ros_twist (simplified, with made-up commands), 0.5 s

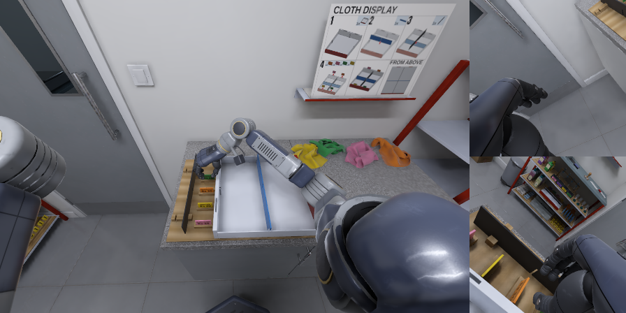R 530 -131 133, 6 9 -99, 27 96 10, 24, tips 15 27 124, 21 66 125, 4 66 125, -13 67 121, -27 68 109. L 357 383 263, 0 0 -100, -94 34 0, 96, tips 15 12 123, 21 -106 124, 4 -106 125, -13 -107 122, -28 -104 102. Base. Head -26 44. Camera 107 -37 645, 64 -32 -70, -44 -90 0

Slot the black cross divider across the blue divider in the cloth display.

right_twist: {linear: {x: 0.063, y: 0.116, z: -0.055}, angular: {x: 0.03, y: 0.04, z: 0.02}}
right_gripper: {position: 0.019}
right_thumb: {thumb_x: 0.000, thumb_y: 0.010, thumb_z: -0.001}
right_index: {index_x: 0.001, index_y: -0.005, index_z: 0.000}
right_middle: {middle_x: -0.001, middle_y: -0.002, middle_z: 0.000}
right_ring: {ring_x: 0.000, ring_y: -0.002, ring_z: 0.000}
right_little: {little_x: 0.000, little_y: -0.002, little_z: 0.000}
left_twist: {linear: {x: 0.001, y: 0.001, z: 0.000}, angular: {x: 0.00, y: 0.00, z: 0.00}}
left_gripper: {position: 0.096}
left_thumb: {thumb_x: 0.000, thumb_y: 0.000, thumb_z: 0.000}
left_index: {index_x: 0.000, index_y: 0.000, index_z: 0.000}
left_middle: {middle_x: 0.000, middle_y: 0.000, middle_z: 0.000}
left_ring: {ring_x: 0.000, ring_y: 0.000, ring_z: 0.000}
left_little: {little_x: 0.000, little_y: 0.000, little_z: 0.000}
cmd_vel: {linear: {x: 0.000, y: 0.000}, angular: {z: 0.000}}
head: {pan: 0.00, tilt: 0.00}
